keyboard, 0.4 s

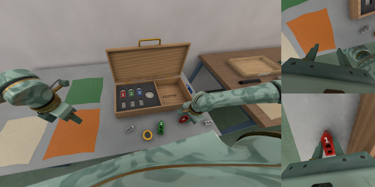R 277 566 212, 0 100 0, -41 0 91, 32. L -294 392 149, 0 100 0, 93 0 -37, 60. Base. Head -14 54. Camera 593, 0 81 58, 100 0 0

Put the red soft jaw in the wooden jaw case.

R> a3 r38 w1 e2 x32
